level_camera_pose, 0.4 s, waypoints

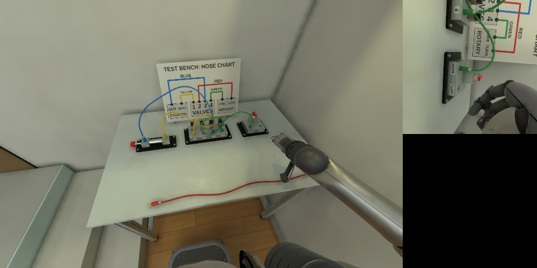R 325 458 340, 55 76 36, -48 -7 88, 15, tips 14 20 91, 14 59 92, 5 37 63, -8 34 55. Base. Camera 581, 0 74 67, 100 0 0
R581614335555576536452493588015t500500500i500500500m500500500r500500500 B500500500

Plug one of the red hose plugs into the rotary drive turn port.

R611625320555583511480500598015i500501500
